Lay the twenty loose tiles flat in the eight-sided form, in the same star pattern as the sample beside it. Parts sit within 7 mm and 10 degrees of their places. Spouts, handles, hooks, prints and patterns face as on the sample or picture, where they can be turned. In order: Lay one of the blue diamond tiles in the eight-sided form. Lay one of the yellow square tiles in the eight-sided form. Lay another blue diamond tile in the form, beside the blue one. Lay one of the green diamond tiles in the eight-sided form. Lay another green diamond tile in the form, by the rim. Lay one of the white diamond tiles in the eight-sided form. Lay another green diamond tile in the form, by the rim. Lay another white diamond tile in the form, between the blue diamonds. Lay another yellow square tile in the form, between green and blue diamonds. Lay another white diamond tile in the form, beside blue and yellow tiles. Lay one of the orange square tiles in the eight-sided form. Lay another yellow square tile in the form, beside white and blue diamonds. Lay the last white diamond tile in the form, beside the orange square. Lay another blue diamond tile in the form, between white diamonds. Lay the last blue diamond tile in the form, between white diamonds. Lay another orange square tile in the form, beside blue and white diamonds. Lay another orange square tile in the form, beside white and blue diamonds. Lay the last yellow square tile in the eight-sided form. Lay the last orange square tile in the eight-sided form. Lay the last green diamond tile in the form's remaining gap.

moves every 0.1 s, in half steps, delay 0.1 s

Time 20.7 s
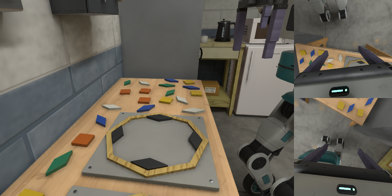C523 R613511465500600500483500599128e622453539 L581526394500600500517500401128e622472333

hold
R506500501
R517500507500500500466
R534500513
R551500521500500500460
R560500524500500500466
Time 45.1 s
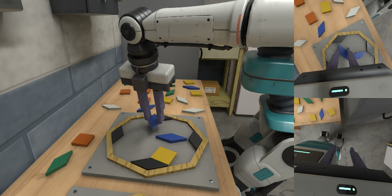C523 R610511491500600500538500593060e649455554 L509568369513596526588501453031e564502312

hold
hold
L498504499
L498508499
L500514500
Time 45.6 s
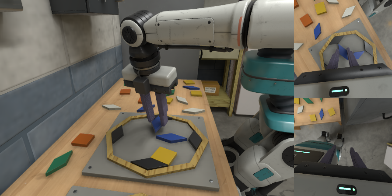C523 R610511491500600500538500593060e649455554 L511569368515596525586500449031e564502312

L500518500
L500514500
L500508500500500500505
hold
hold
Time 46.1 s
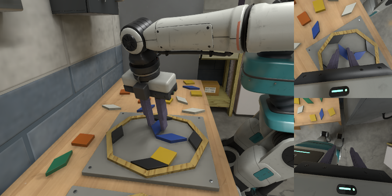C523 R610511491500600500538500593060e649455554 L510573368515596525586500449031e564503312

hold
hold
hold
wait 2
L501486503
L498474511
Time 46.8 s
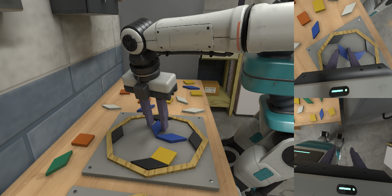C523 R610511491500600500538500593060e649455554 L511573368515596525586500449036e564503312

L495470536502496501500
L492474565503490499503
L489482586501486498500e456482527
Re499496502 L485490600501486498500e446476536
L483496608503486499500
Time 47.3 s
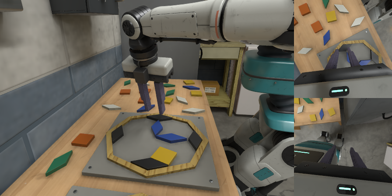C523 R610511491500600500538500593060e649454554 L508566384514595527590500456040e558500316

L483500608503486499500
L481500607503484499500
L479500606504484500500e449484556
L479500606504486500500
L477498605504486500500
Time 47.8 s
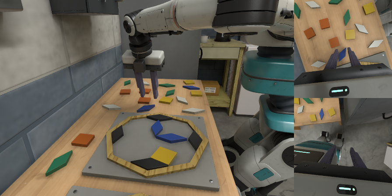C523 R610511491500600500538500593060e649455554 L503566413511595531595500469039e542496330

L476500607503484502500
L473500605503484502500
L471500604503484499500
L470500603503486499500
L467500603503486502500
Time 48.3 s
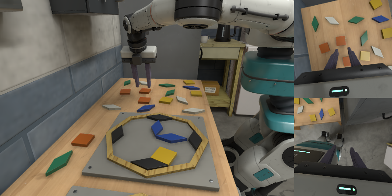C523 R610511491500600500538500593060e649455554 L496566442507594534598499483039e529494351

L463506601503484502500e476496592
L461526593503484502500
L458544587503484502500
L452536585503486502500
L446516587503486502500
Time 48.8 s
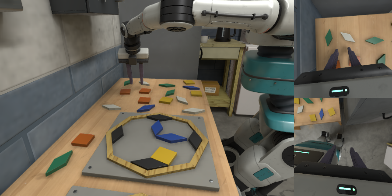C523 R610511491500600500538500593060e649455554 L486572468502593537600499497039e523496376

L448504576503484502500
L452502562503484502500
L459500541503488502500
L472500523501492503500
L483500509501496503500
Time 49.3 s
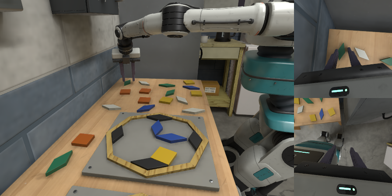C523 R610511491500600500538500593060e649455554 L474573485497592539600499509039e525502401

L495500501
hold
hold
hold
hold
L500508500
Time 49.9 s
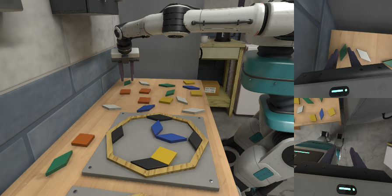C523 R610511491500600500538500593060e649455554 L473573485496592539599500510039e526502403

L500514500
L500514500500502500500
hold
L500502500
hold
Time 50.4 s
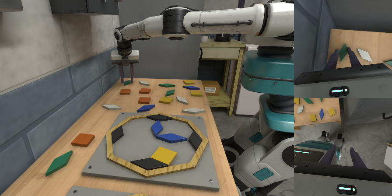C523 R610511491500600500538500593060e649455554 L473575485496592539600500509039e526504404

L500500500500500500490
L500500500
hold
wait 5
L503490495
L510484487
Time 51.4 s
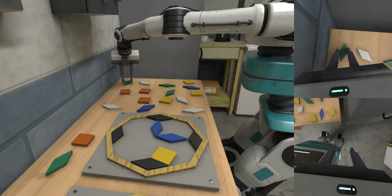C523 R610511491500600500538500593060e649455554 L473575485496592539600500509031e526504404

L525486469500504500500
L543496447498510499500
L549498425500514500500
L550494411501516498500
L542474409501518498500
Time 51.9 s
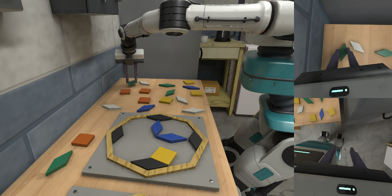C523 R610511491500600500538500593060e649455554 L481573474498592539600501503031e523499385

L535458409499518497500
L529460408499518497500e518478411
L526474401498518499500e522482415
L520488396498516499500
L516496394499516497500
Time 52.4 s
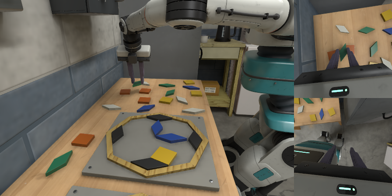C523 R610511491500600500538500593060e649455554 L491565449504592539599501487031e526494359

L512500393499518497500
L510500392498518499500
L507500393498516499500
L505500394500516500500
L501502392501516498500
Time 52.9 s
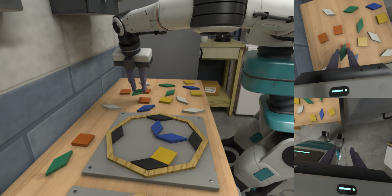C523 R610511491500600500538500593060e649455554 L494564420510592538596501472031e536497338

L500502391499516497500
L497500394498516499500e533500464
L496502396497518501500
L497508407498518499500
L496516424498516499500
